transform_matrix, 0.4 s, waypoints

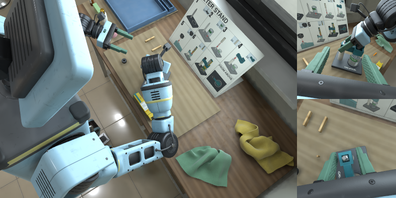R 520 -14 109, 49 27 -83, 48 -88 0, 40. L 424 112 205, 56 -79 -26, -81 -58 1, 70. Base. Camera 148 -382 965, 23 28 -93, 79 -61 1
right matrix: 0.729 0.480 0.488 0.520 0.396 -0.877 0.271 -0.014 0.559 -0.005 -0.829 0.109; gripper: 0.040
left matrix: 0.156 -0.813 0.561 0.424 -0.207 -0.582 -0.786 0.112 0.966 0.006 -0.259 0.205; gripper: 0.070
base: 0.000 0.000 0.000

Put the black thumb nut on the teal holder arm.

right matrix: 0.708 0.495 0.504 0.498 0.399 -0.869 0.293 -0.039 0.583 -0.007 -0.813 0.158
left matrix: 0.373 -0.756 0.539 0.425 -0.213 -0.635 -0.743 0.122 0.903 0.162 -0.398 0.166; gripper: 0.052
